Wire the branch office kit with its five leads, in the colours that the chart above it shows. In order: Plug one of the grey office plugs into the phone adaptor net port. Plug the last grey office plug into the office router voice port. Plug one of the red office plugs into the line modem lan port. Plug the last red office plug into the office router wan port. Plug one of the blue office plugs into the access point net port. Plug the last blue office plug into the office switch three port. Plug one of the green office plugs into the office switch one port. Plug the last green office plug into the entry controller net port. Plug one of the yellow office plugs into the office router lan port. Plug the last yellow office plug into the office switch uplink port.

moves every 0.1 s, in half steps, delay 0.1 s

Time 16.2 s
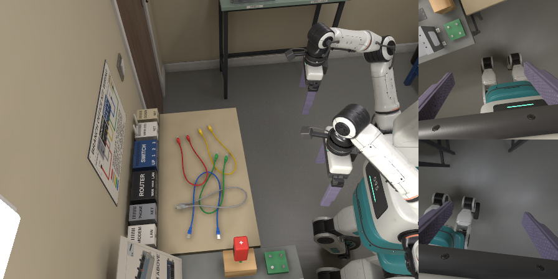C553 R576717462500600500511500599128e639683486 L571708370500600500511500599128e619672321

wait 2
R500500500497502500500
R500498497495506504500
R500498497491510506500
R501496496487514507500e523502513
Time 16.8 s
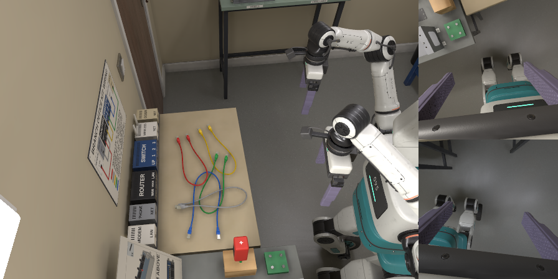C553 R576717461498600496515504599128e640683488 L571708370500600500511500599128e619672321

R500494493480518510500
R500492490476522512500e535506520
R499488489471524511500e540508520
R499484484466528512500e542514524
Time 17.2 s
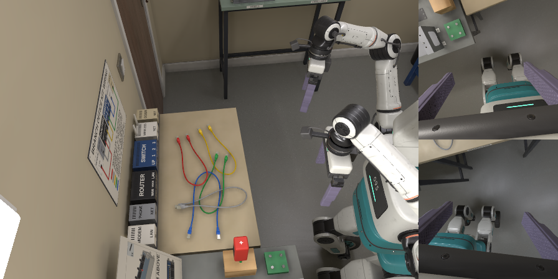C553 R576715459488597480530523593128e648684492 L571708370500600500511500599128e619672321

R498478483459532511500e545520530
R497470480453534509500e548524532
R497462478446536509500e550528533
R497454478438536505500e553536536
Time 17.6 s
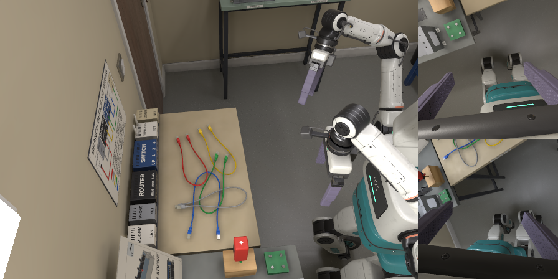C553 R575708455472583452548556568128e658690499 L571708370500600500511500599128e619672321

R497442480432536500500e550544536
R498430483424536497500e549552538
R501420488418534492500e546560538
R504410498410528486500e539566538
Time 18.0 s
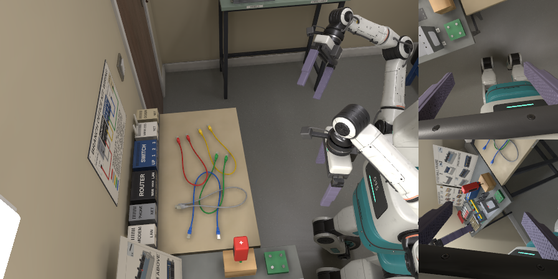C553 R575693451455547424562578511128e669701507 L571708370500600500511500599128e619672321

R504402508402522480500e529570538
R504400521397514474500e522576537
R504402531393504466500e512580534
R500410543389494458500e498582532
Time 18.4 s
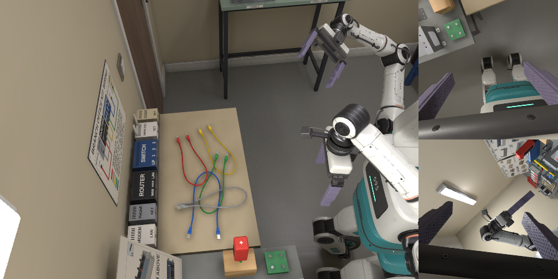C553 R576671455449490415573547451128e674717515 L571708370500600500511500599128e619672321

R494422551388484452500e488584529
R485438552390472446500e475582526
R472456544392460440500e460578522
R457478527397450434500e448568518
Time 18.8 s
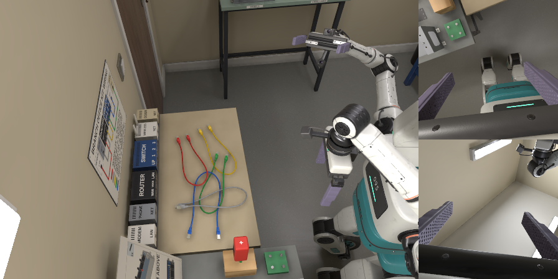C553 R573657466450445433586468461128e669735520 L571708370500600500511500599128e619672321

R442500503402442427500e439562511
R431520475411436422500e430552506 Le500500500
R421542449420434416500e423540502
R409560428425436407500
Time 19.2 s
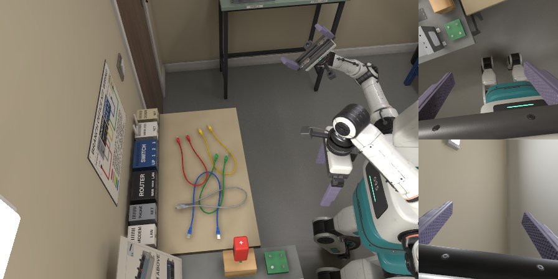C553 R558661461440437450551422537128e654746522 L571708370500600500511500599128e619672321

R400584426436448403500
R401602439447462401500
R401620462454478402500e452484491 Le500502500
R406632488460494404500e462476491 Le502502501
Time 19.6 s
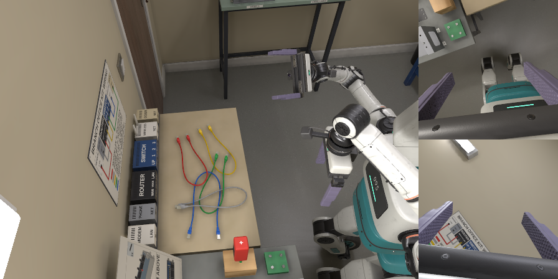C553 R536683447419469450476439576128e640745520 L571708370500600500511500599128e619672321

R418636518465508405500e472472491
R435638539468518410500e476474492
R454636553472526415500e480474493
R473632562474532419500e483470492
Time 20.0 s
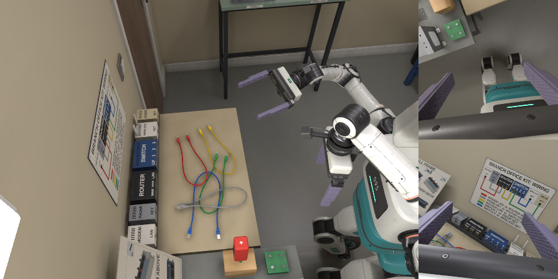C553 R521713454409518462459486590128e635740518 L571708370500600500511500599128e619672321

R493622568477536425500e488468493
R514612571479538429500e490468493
R530600569483540434500e493466492
R543586568486542439500e493470492
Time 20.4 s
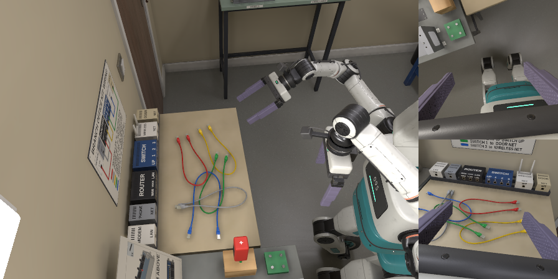C553 R523738469422560479488518598128e633733517 L571708370500600500511500599128e619672321

R553572566488544443500e492470491
R561558562492544448500e496470492
R565544557494542452500e500470493
R567534554496540456500e496474492
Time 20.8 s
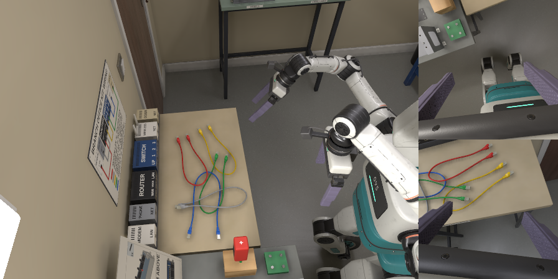C553 R536752482448585495529523593128e633727515 L571708370500600500511500599128e619672321

R566524548498538460500e500474493
R563516543498534466500e502478494
R559508538500532470500e504482495
R554506531502528474500e501484496
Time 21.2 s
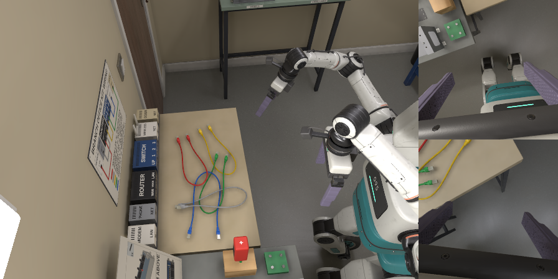C553 R551756492472596505558513581128e633722514 L571708370500600500511500599128e619672321

R548502526501526478500e501486496
R541498522502522481500e501488496
R535496517501516486500e502490497
R526498512501512488500e504492498
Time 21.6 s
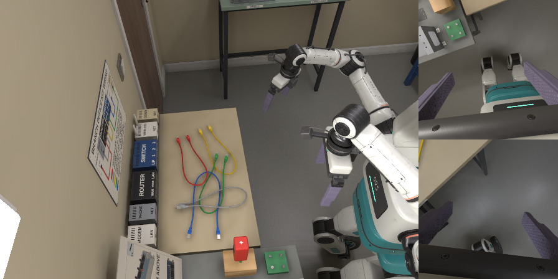C553 R560755497487599509571503570128e634719513 L571708370500600500511500599128e619672321

R517498508500508493500
R508498503501504496500
hold
hold
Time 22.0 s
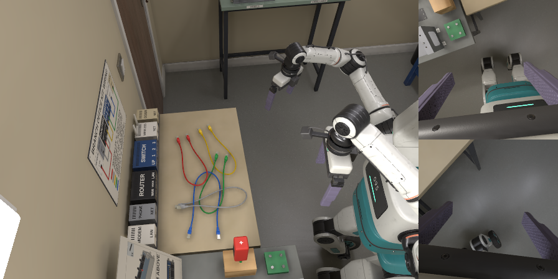C553 R562755498491599510574500567128e634719513 L571708370500600500511500599128e619672321

hold
B502500496
B508500486
B516500472
R500502503 B524499460
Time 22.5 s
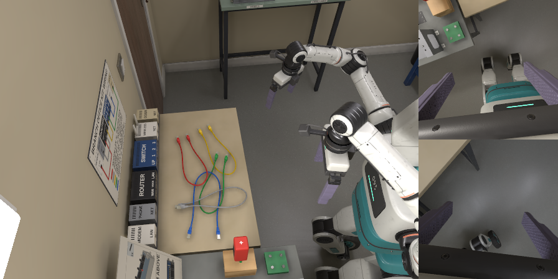C553 R564755503491599511577500564128e636719515 L568708374500600500515500599128e613672323

L498502503 B530498449
R500502503 B535498440
B538498434
L499500502 B541498429
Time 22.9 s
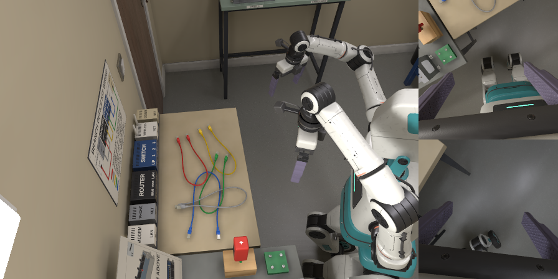C553 R573755522493599512587500549128e646719521 L553708395500600500532500595128e588672336

R502500501500502500500 B542497426
B542497426
R502500501500500500500 B541497429
B539497434
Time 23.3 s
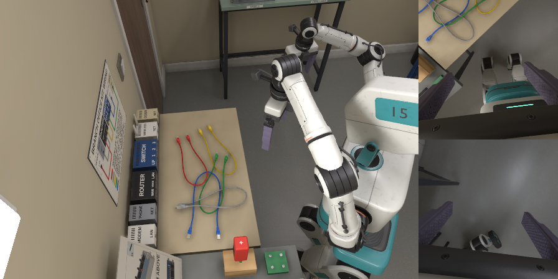C553 R588755543496599513596500527128e659719525 L540708424500600500553500585128e561672359

B534498441
R500500500 B529499449
B523499460
R498498499 B516499472
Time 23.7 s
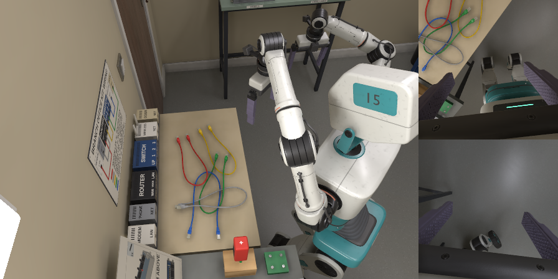C553 R602755556498599514599500512128e669719527 L535708446500600500566500575128e546672378

R498500499 B509500484
R497500498 L501498496 B502500496
B499500506
R501498498 B499500513
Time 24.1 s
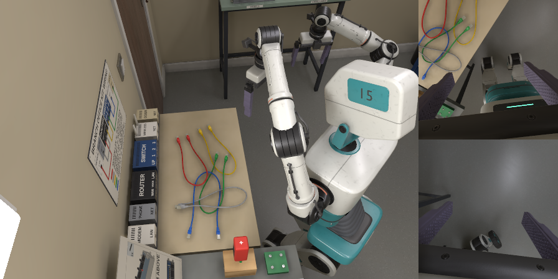C553 R603755557499599514600500510128e669719527 L534708448500600500567500574128e544672381

B501500519
B501500526
R497500500 L498500499 B501500532
B500500538
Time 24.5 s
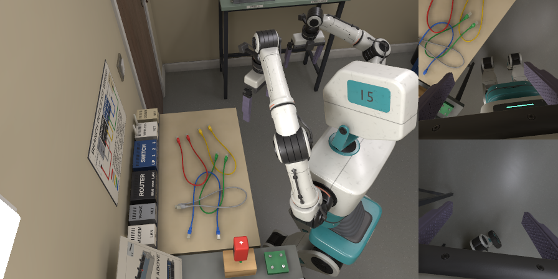C553 R591755556498599514598500517128e659719531 L531708442500600500562500579128e546672375

R498500499500498500500 B500500544
B500500550
B501500555
R498500499 B501500560
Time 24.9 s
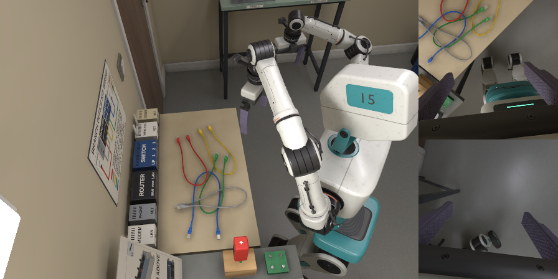C553 R568755550496599513594500533128e640719536 L526708429500600500549500587128e551672365

L498500499 B500500565
B500500569
B500500572
B501500575
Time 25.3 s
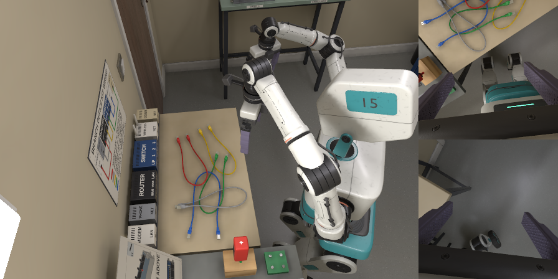C553 R538755537493599512585500552128e611719538 L523708409500600500529500596128e560672352

B501500577
R498500499 B500500579
B500500581
B500500583
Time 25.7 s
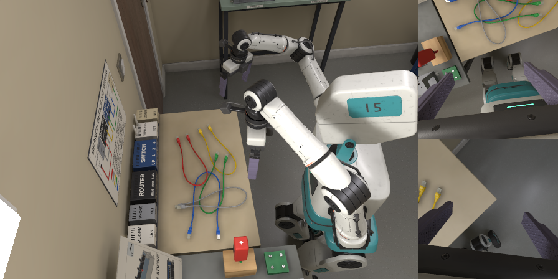C553 R508755514490599510570500571128e578719533 L524708386500600500505500600128e575672340

B501500583
B501500582
B500500581
B500500580
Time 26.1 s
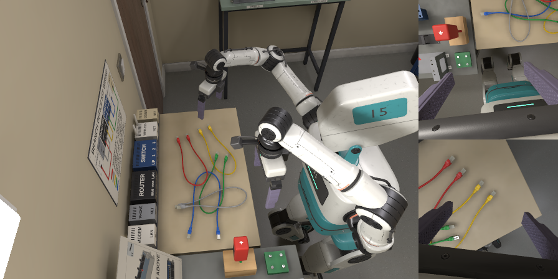C553 R484755483488599507550500587128e547719519 L532708364500600500480500598128e592672332

B501500579
B501500576
B500500573
B500501570
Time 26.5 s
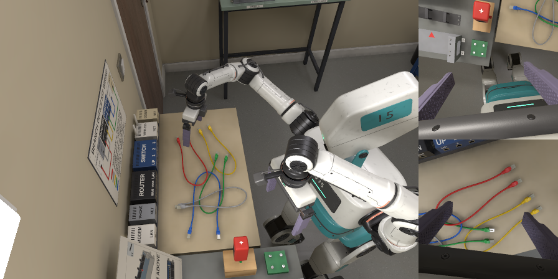C553 R469755449487599504528500596128e522719500 L543708345500600500457500590128e610672328

L502500501 B500500566
B501500561
R499500502 B501500557
R499500502 B500500552
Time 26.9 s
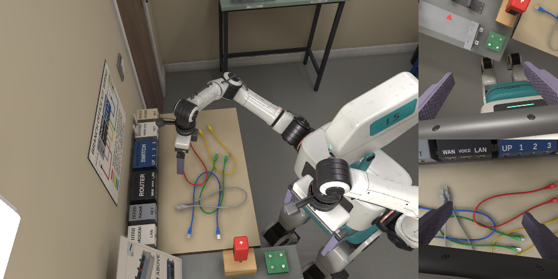C553 R463755420486599501509500600128e505719479 L556708332500600500441500580128e624672328

B500500546
R500500503 B500500540
B500500534
B500500528
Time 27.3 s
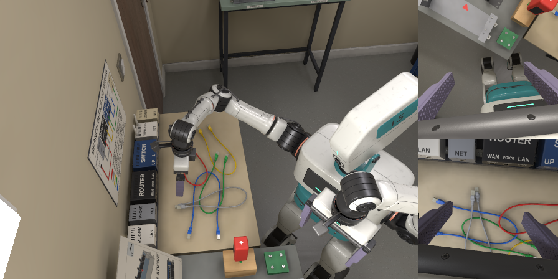C553 R462755401486599500496500600128e496719465 L566708325500600500431500572128e634672330

L499500502 B500500521
R499500502 B500500515
R499500504 B500500508
R500500503
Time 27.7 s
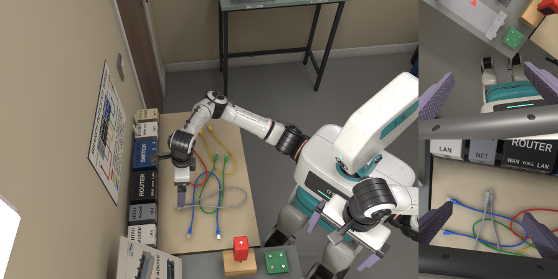C553 R462755393486599499491500600128e493719459 L570708323500600500427500569128e638672331

hold
hold
hold
R503520500500500500460
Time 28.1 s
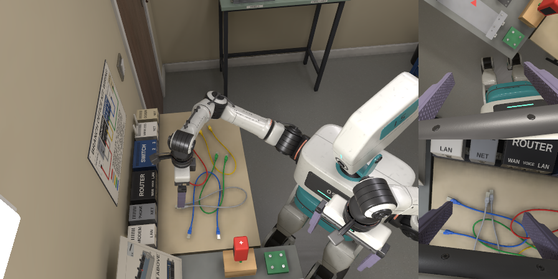C553 R462755394486599499491500600128e493719460 L570708323500600500427500569128e637672331

R507544500500500500460
R510574500500498500460
R513590500
R513578500500498500460
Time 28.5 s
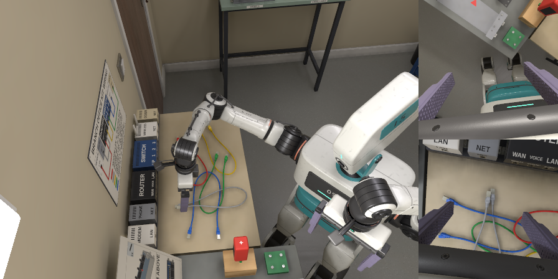C553 R464770394486599499490500600102e493725464 L570708323500600500427500569128e637672331

R510552500500498500460
R506526499500500500460
R501508498498500499473
hold
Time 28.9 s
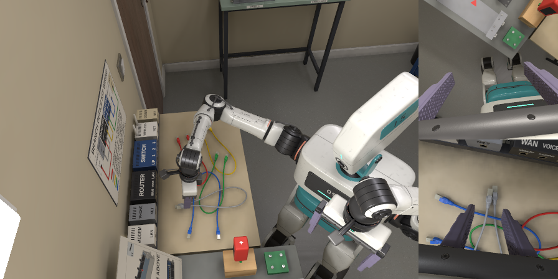C553 R466777394486599499490500599044e493728465 L570708323500600500427500569128e638672331

hold
hold
hold
R493508500500500500476
R486520499
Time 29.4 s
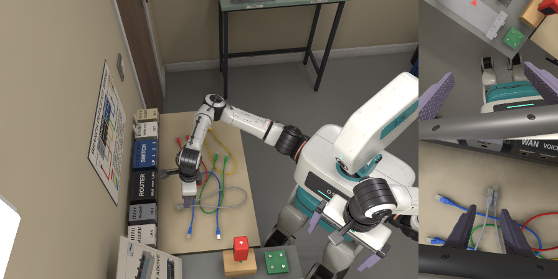C553 R465778393486599498489500599023e493729465 L570708323500600500427500569128e638672331

R484538501e498506499
R487550500502498501500e500506503
R493550500
R498542499500500500500
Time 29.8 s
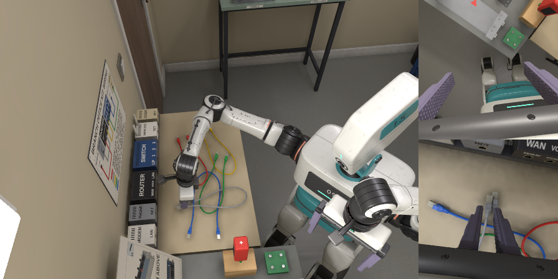C553 R462787393486599499489499599020e492730466 L570708323500600500427500569128e637672331

R500530500
R500518500500500500480
hold
hold
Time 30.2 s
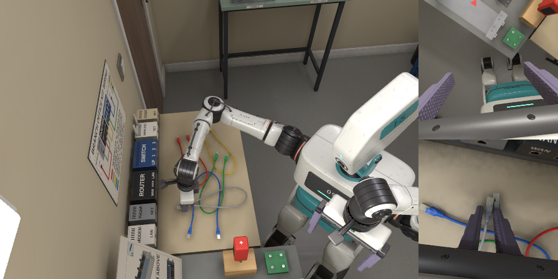C553 R462792393486599499489499599020e492732466 L570708323500600500427500569128e637672331

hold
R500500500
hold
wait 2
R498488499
